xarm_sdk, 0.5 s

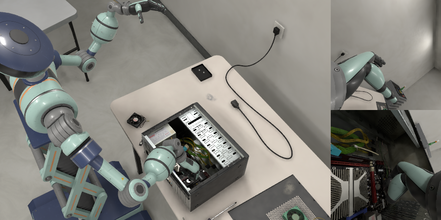R 482 -413 791, -28 -21 -94, 77 -63 -9, 0, tips 22 45 82, 17 51 125, 6 43 75, -10 40 70. L 626 144 1314, 3 -100 2, -99 -3 -15, 96, tips 15 12 123, 21 -106 124, 4 -106 125, -13 -107 122. Camera 21 -1130 2438, 27 55 -79, 87 -49 -4
right.set_servo_cartesian([481.5, -412.7, 791.2, -174.3, 19.9, 52.6])
right.set_gripper_position(0)
right.move_thumb(22.3, 45.3, 81.6)
right.move_index(17.0, 51.0, 125.5)
right.move_middle(5.9, 43.3, 74.8)
right.move_ring(-10.1, 40.0, 69.9)
left.set_servo_cartesian([626.1, 144.4, 1313.9, -83.2, -81.3, 175.0])
left.set_gripper_position(850)
left.move_thumb(15.0, 12.0, 123.1)
left.move_index(21.1, -105.6, 124.2)
left.move_middle(4.0, -106.2, 125.3)
left.move_ring(-12.6, -106.9, 121.5)

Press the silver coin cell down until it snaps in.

right.set_servo_cartesian([483.6, -409.3, 785.1, -174.3, 19.9, 52.6])
right.move_thumb(22.1, 44.9, 80.2)
right.move_index(16.9, 47.6, 125.0)
right.move_middle(5.8, 43.3, 74.3)
right.move_ring(-10.2, 40.2, 66.6)
left.set_servo_cartesian([626.2, 144.4, 1313.9, -83.1, -81.2, 174.9])
